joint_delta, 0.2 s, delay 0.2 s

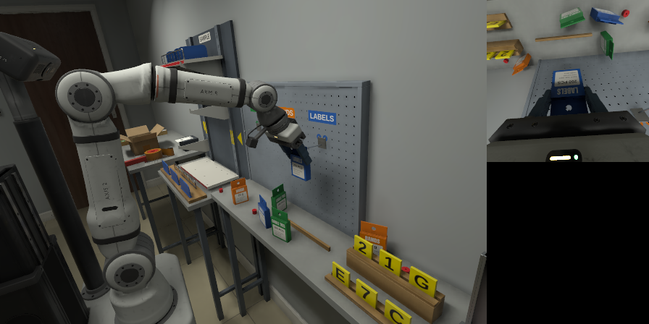R joints 2 -1 107 7 45 -13, 564 0 265, 49 7 -87, -13 99 0, 63. Torso joints 330. Base. Camera 170 -624 543, 32 88 -35, 92 -38 -13

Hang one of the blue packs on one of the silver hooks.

R492553447495495510498 B500500500
